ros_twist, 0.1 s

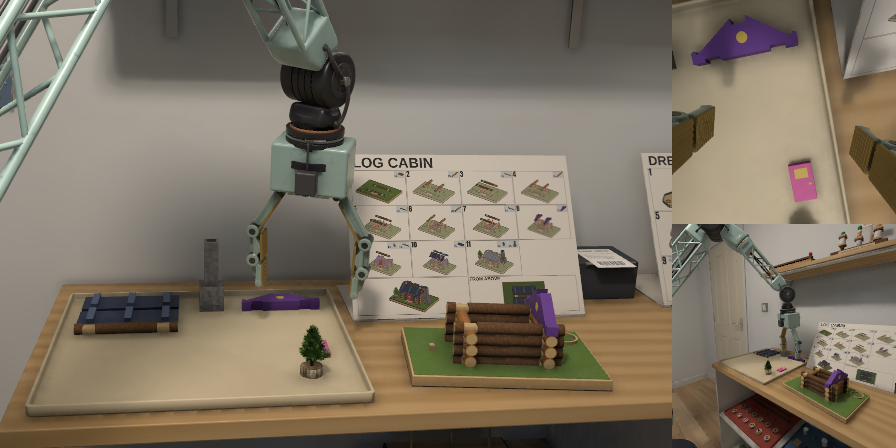R 659 -475 908, 12 0 -99, -34 -94 -5, 142. Base. Camera -664 -278 1355, 95 -17 -25, -17 -98 3

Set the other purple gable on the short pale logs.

twist: {linear: {x: 0.103, y: 0.052, z: -0.032}, angular: {x: 0.07, y: 0.45, z: 0.57}}
gripper: {position: 0.142}
cmd_vel: {linear: {x: 0.000, y: 0.000}, angular: {z: 0.00}}
